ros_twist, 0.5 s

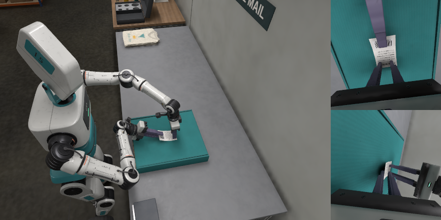R 500 -5 93, 87 -1 -50, 50 0 87, 13. L 585 -7 77, 5 0 -100, 1 100 0, 30. Base. Camera 366 -763 1181, 14 65 -75, 98 -20 1

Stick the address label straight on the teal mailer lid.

right_twist: {linear: {x: -0.039, y: -0.001, z: 0.021}, angular: {x: 0.00, y: 0.00, z: 0.00}}
right_gripper: {position: 0.016}
left_twist: {linear: {x: 0.000, y: 0.000, z: 0.000}, angular: {x: 0.00, y: 0.00, z: 0.00}}
left_gripper: {position: 0.030}
cmd_vel: {linear: {x: 0.000, y: 0.000}, angular: {z: 0.000}}
